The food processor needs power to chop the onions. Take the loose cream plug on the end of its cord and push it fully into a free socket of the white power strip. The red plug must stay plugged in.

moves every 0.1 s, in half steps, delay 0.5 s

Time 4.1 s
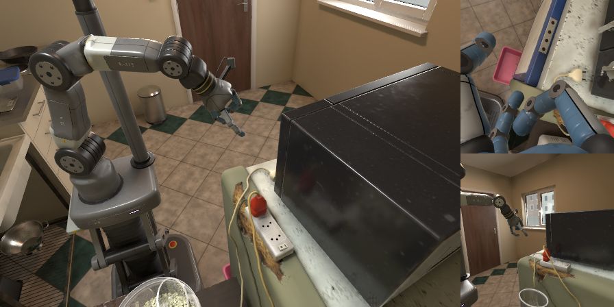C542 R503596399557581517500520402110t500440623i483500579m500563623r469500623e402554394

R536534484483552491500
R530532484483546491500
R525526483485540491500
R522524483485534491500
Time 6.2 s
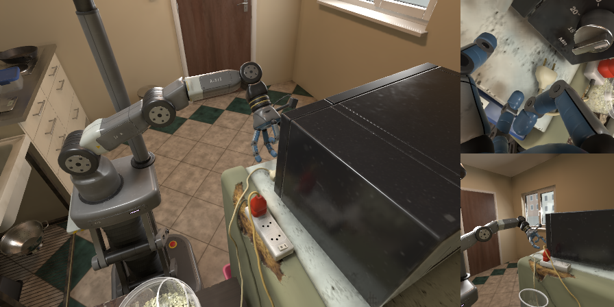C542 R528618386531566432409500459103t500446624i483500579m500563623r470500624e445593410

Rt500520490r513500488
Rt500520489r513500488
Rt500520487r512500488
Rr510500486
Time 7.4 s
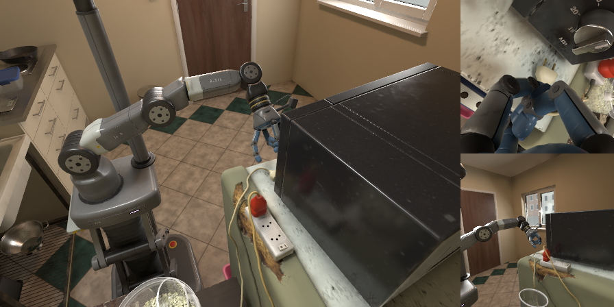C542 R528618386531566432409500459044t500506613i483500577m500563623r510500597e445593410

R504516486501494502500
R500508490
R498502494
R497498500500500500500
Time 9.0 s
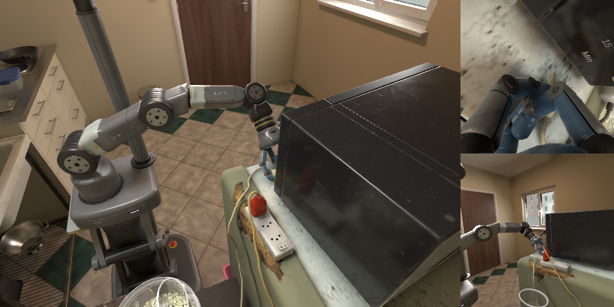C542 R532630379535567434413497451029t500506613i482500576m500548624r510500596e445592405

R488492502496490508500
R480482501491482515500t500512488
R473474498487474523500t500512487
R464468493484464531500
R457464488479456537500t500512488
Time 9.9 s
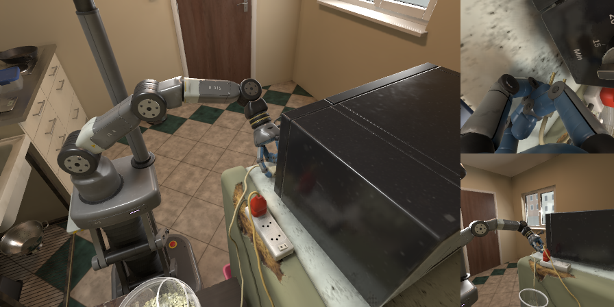C542 R529626379536567435424481438028t500506613i482500576m500547625r511500596e441585405

R448456454469442551500
R452458449469442551500
R457462442467442549500
R460464437466440547500
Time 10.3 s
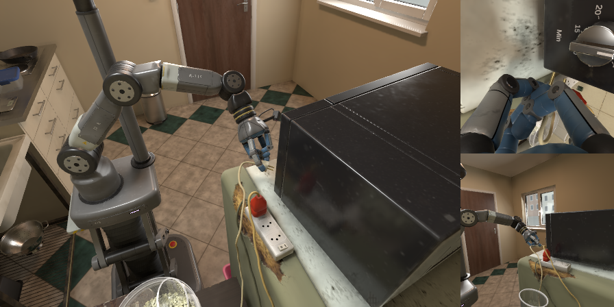C542 R518617374539567437464448422028t500506613i482500576m500547625r511500596e430570402

R469470432465440549500
R475474427463440547500
R484482426463440547500
R490488423462440546500
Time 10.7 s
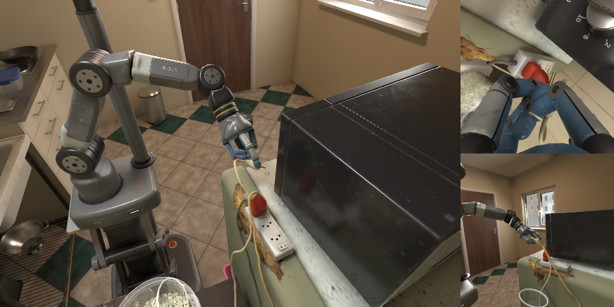C542 R508609364542568440521428434028t500506613i482500576m500547625r511500596e417560397

R499494422464440544500
R506500421465442543500
R514506425466450537500
R520512428471458531500
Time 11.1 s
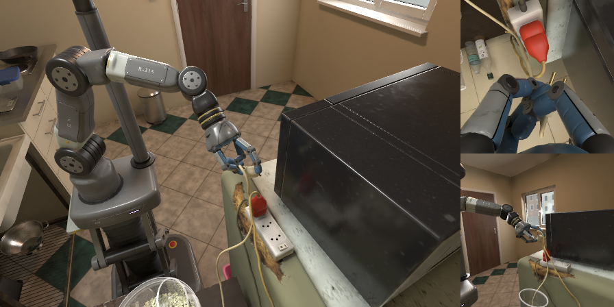C542 R502603349545568442568432472028t500506613i482500576m500547625r511500596e409556392

R523516439477468523500
R521520450484476515500
R520522464490484510500
R516524475494492505500
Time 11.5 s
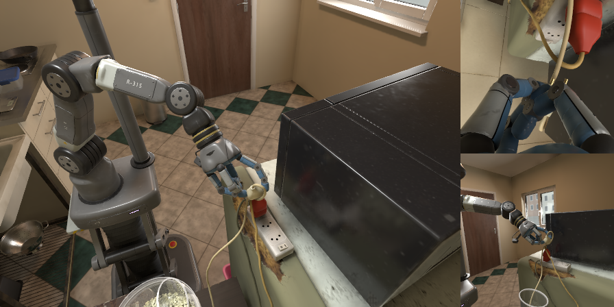C542 R502603332547569445588457522028t500506613i482500576m500547625r511500596e410557386

R511528491
R506530508
R504530517
R503528520
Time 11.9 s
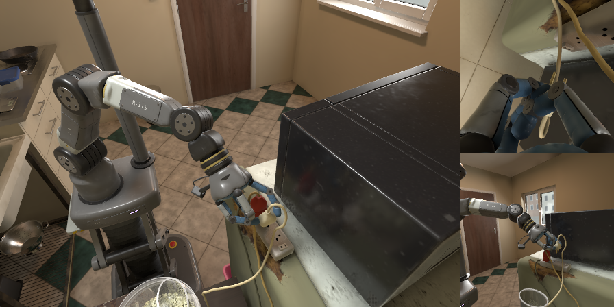C542 R508607319549568446585476546028t500506613i482500576m500547625r511500596e417562380

R506524521
R506518521
R504510515
hold
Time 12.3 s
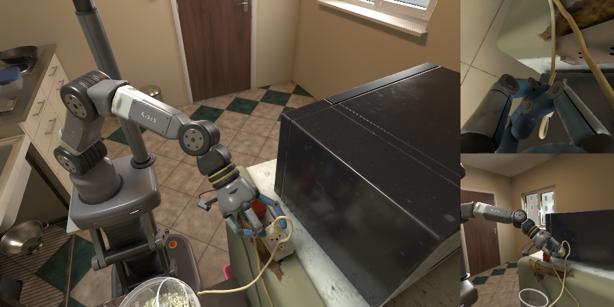C542 R510614318549568445585478548028t500506613i482500576m500547625r511500596e420565378

hold
hold
hold
hold
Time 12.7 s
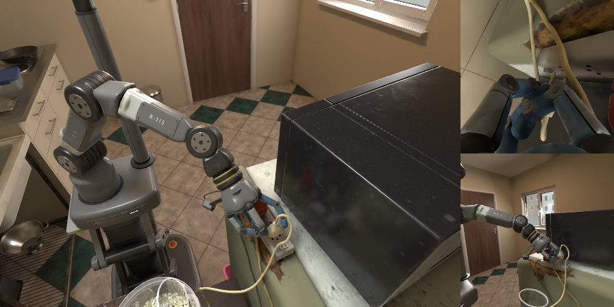C542 R512619322549568445585478548028t500506613i482500576m500547625r511500596e422566379

hold
hold
hold
hold
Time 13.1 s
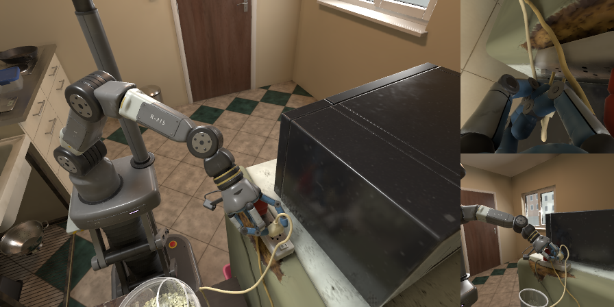C542 R512619322549568446585477548028t500506613i482500576m500547625r511500596e422566379

hold
hold
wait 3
R503500500501496502500
R504502499502494503500
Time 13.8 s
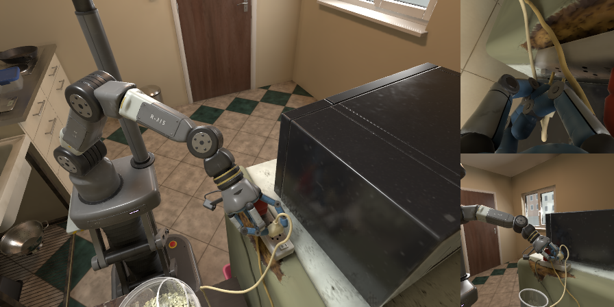C542 R512619322549568446585477548027t500506613i482500576m500547625r511500596e422566379

R503502498501494502500
R502502499501496502500
hold
R500500500498500501500
hold
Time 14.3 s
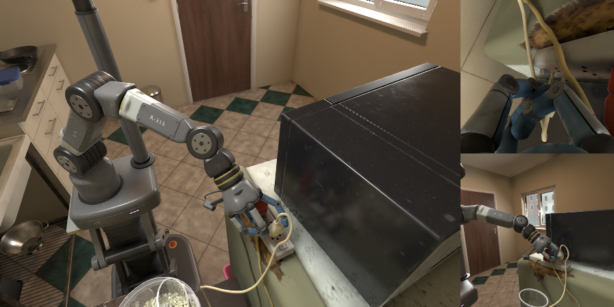C542 R513620322550569448584478550027t500506612i482500576m500547625r511500596e422566378

hold
R498506501502504499500
R501514502503506498500
R503516500
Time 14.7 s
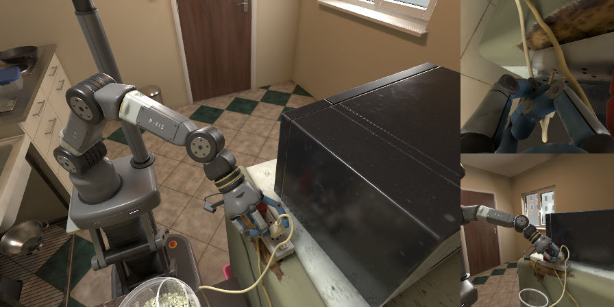C542 R513620322550571450582478552027t500506612i482500576m500547625r511500596e423567378

R502516499500502500500
R497514500
R496510501
R499510498502502503500
R503510498507502505500
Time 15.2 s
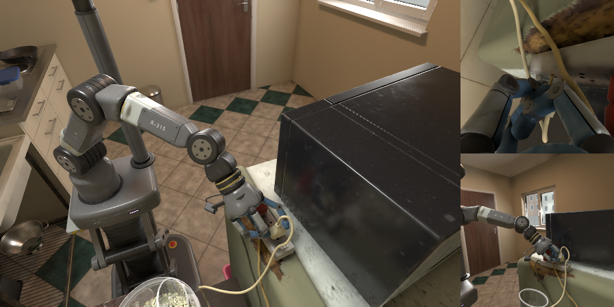C542 R514622322550571451583476550027t500506612i482500576m500547625r511500596e423567377

R505510496509504508500
R506508498509504508500
R507512499507502505500
R510518500
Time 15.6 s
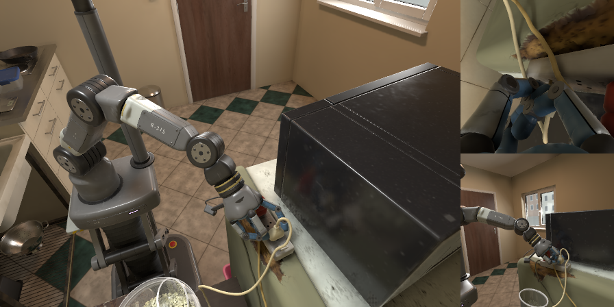C542 R513624322550572452583475550027t500506613i482500576m500547625r511500596e424567377

R513522500
R517526502
R515526503
R511520504
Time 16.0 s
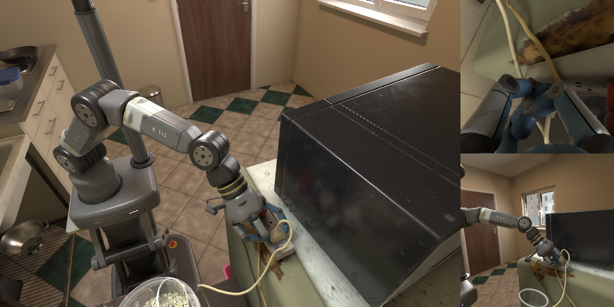C542 R514625322547577457584475548027t500506612i482500576m500547625r511500595e426570375

R507514502
R501506502
R498498501
R496492501
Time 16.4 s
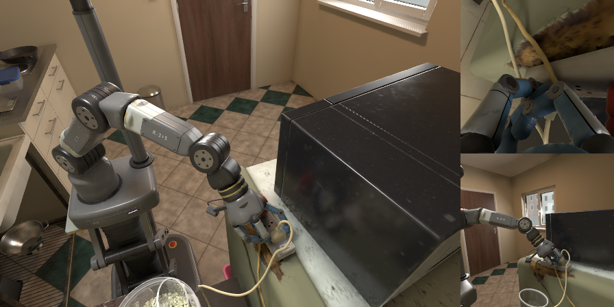C542 R514626322548577458584474548028t500507612i482500576m500548624r511500595e427571375

R496488501
R496484501
hold
hold
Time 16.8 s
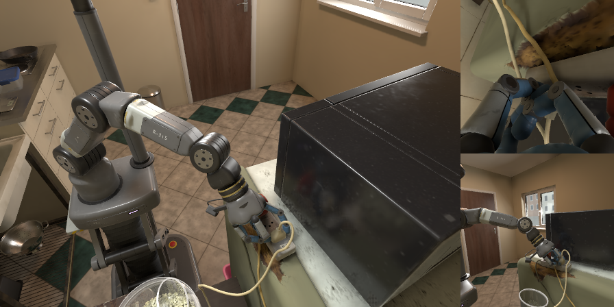C542 R514626322547578458584474547028t500506612i482500576m500548625r511500595e426570375

hold
hold
hold
R497500502
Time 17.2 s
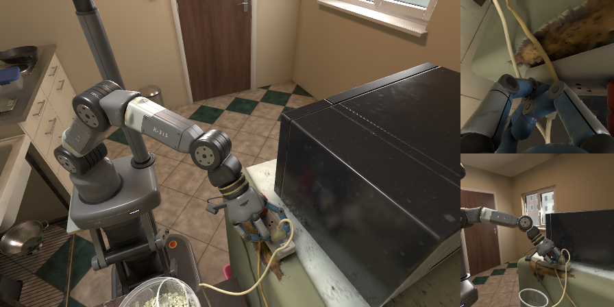C542 R514625322546578458585476547028t500506612i482500576m500548625r511500595e426570375

R498506501
hold
R496500501
hold
R497498502
hold
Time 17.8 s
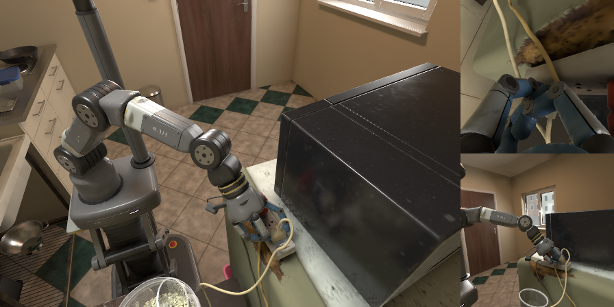C542 R514625322546578457585476547028t500506613i482500576m500548625r511500595e426570375

hold
hold
Rt500485509m500506500
Rt500480509m500509500
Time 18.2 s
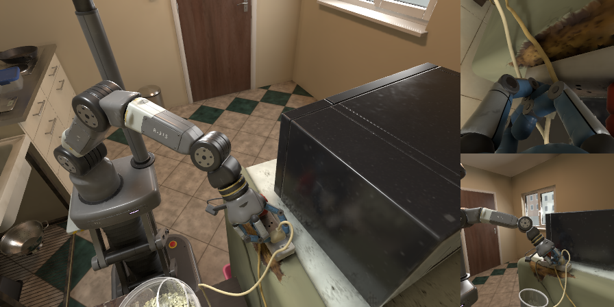C542 R514626322546578458585475547028t500506613i482500576m500548625r511500595e426570375

Rt500480508m500511499
Rt500484503m500505499
Rt500494500m500499499
Rt500499500m500496499
Rt500502500
hold
Rt500501500
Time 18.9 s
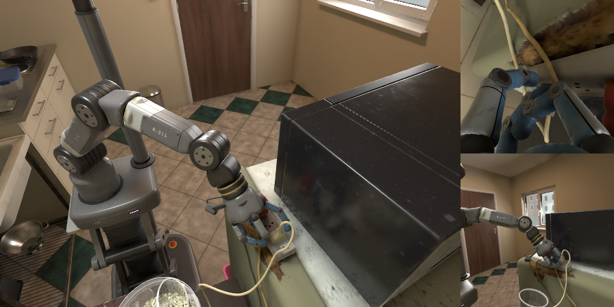C542 R513625322547578458585475547052t500490620i482500576m500555625r510500596e426570375

hold
hold
R497494502
R492488506
R483478511
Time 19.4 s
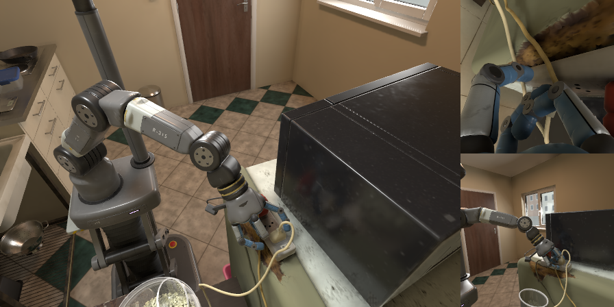C542 R513625322546578458585475547053t500486620i482500576m500552623r510500596e426570375

R476466514
R464452516
R454446516
R443440512
R436438510
R433438505
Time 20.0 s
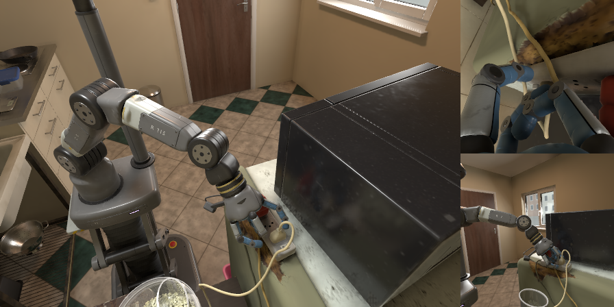C542 R512624323546578458585475547053t500486621i482500576m500552623r510500596e424568376

R436444500
R459466500
hold
R497498500
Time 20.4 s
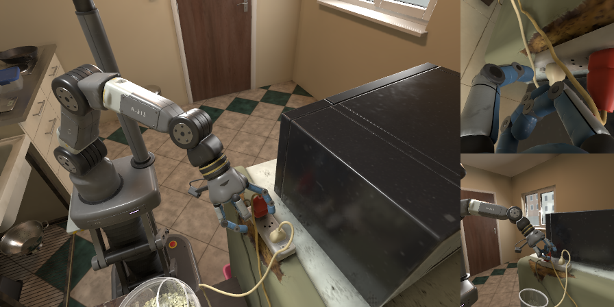C542 R503613326546578457585475547053t500486621i482500576m500552623r510500596e415561380

hold
R494494502t500488503i510500524m500481501r497500506
R484484505t500476503i547500546m500487500r460500527
R471474508t500466502i563500544m500503499r440500526
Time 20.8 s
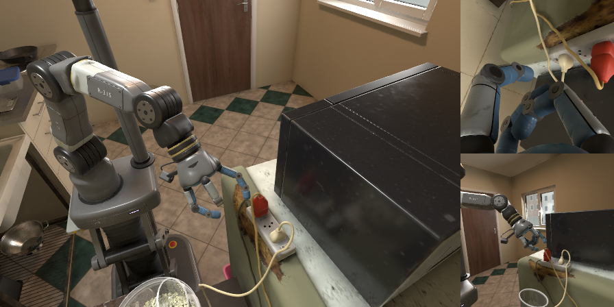C542 R491602327547578457585475547053t500486621i482500576m500552623r510500596e404556384

R466470509t500462500i573500531m500522499r442500516
R466470509t500466499i562500507m500531499r447500503
R471474508t500479499i538500500
R475478507t500488499
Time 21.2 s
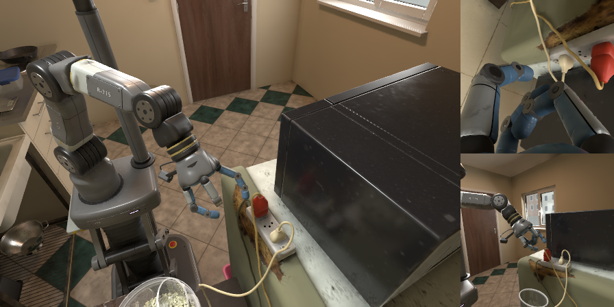C542 R491602327546578457585476547053t500483621i482500578m500549624r510500597e404555384

R483486504
R490490503t500498500
R494494502
R496496501
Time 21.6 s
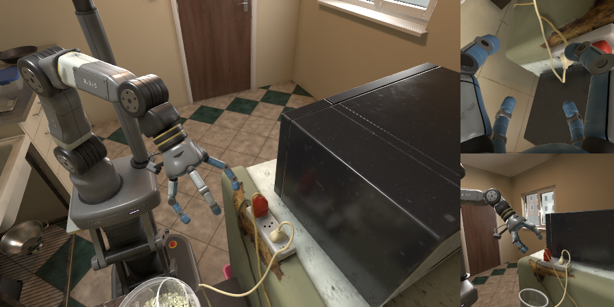C542 R485597329546578457585475547109t500439624i554500625m500561624r445500626e399554386

hold
hold
hold
hold
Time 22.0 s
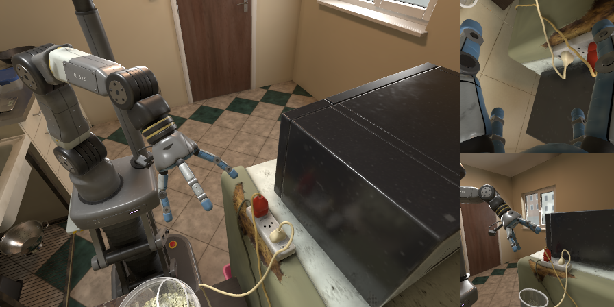C542 R482594330546578457585475547126t500427623i573500623m500573623r427500624e396553388

hold
hold
hold
hold
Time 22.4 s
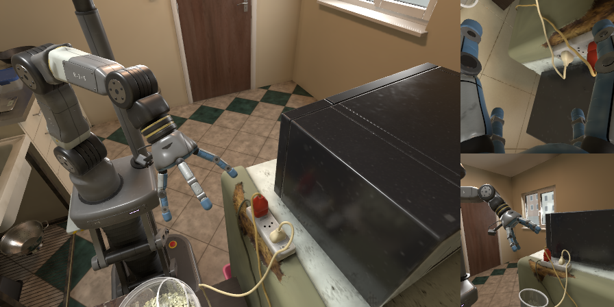C542 R482593330546578457585475547126t500427623i573500623m500573623r427500624e396553388

hold
hold
hold
hold
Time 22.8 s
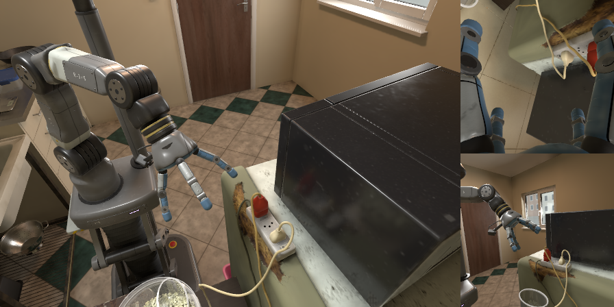C542 R482593330546578457585475547126t500427623i573500623m500573623r427500624e396553388

done
